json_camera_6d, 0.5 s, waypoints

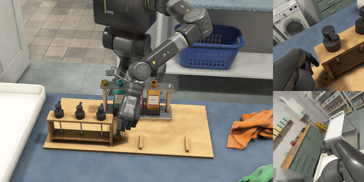R -420 -436 1259, 15 72 -68, -98 19 -2, 96, tips 15 -12 123, 21 106 124, 4 106 125, -13 107 122, -28 104 102. L -64 135 1287, -27 77 58, 8 -59 81, 37, tips 15 -11 124, 15 -82 125, 6 -44 74, -10 -40 66, -22 -39 59. Base. Camera 933, 3 -81 -59
{"right": {"position": [-0.420, -0.436, 1.259], "rotation": [-0.115, -0.672, -0.732, -0.982, 0.186, -0.016], "gripper": 0.096, "thumb": [0.015, -0.012, 0.123], "index": [0.021, 0.106, 0.124], "middle": [0.004, 0.106, 0.125], "ring": [-0.013, 0.107, 0.122], "little": [-0.028, 0.104, 0.102]}, "left": {"position": [-0.064, 0.135, 1.287], "rotation": [-0.960, -0.263, -0.093, 0.082, -0.585, 0.807], "gripper": 0.037, "thumb": [0.015, -0.011, 0.124], "index": [0.015, -0.082, 0.125], "middle": [0.006, -0.044, 0.074], "ring": [-0.010, -0.040, 0.066], "little": [-0.022, -0.039, 0.059]}, "base": [0.000, 0.000, 0.000]}

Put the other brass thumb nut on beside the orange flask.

{"right": {"position": [-0.420, -0.436, 1.259], "rotation": [-0.115, -0.672, -0.731, -0.982, 0.186, -0.017], "gripper": 0.096, "thumb": [0.015, -0.012, 0.123], "index": [0.021, 0.106, 0.124], "middle": [0.004, 0.106, 0.125], "ring": [-0.013, 0.107, 0.122], "little": [-0.028, 0.104, 0.102]}, "left": {"position": [-0.068, 0.156, 1.303], "rotation": [-0.961, -0.262, -0.093, 0.081, -0.586, 0.807], "gripper": 0.019, "thumb": [0.015, -0.024, 0.124], "index": [0.015, -0.069, 0.125], "middle": [0.006, -0.044, 0.074], "ring": [-0.010, -0.040, 0.066], "little": [-0.021, -0.039, 0.059]}, "base": [0.000, 0.000, 0.000]}
